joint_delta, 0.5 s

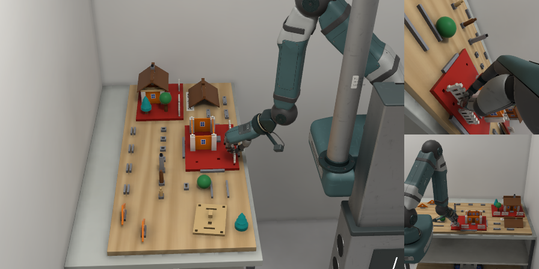R joints -66 40 139 -46 -32, 245 399 68, 39 9 -92, -1 100 10, 0, tips 15 39 124, 16 56 125, 7 44 70. Torso joints 687. Base. Camera -1095 533 1118, 81 -2 -59, -3 -100 -1

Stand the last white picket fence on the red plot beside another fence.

R501513497485500500t500503500i501498500m500500500 B500500500
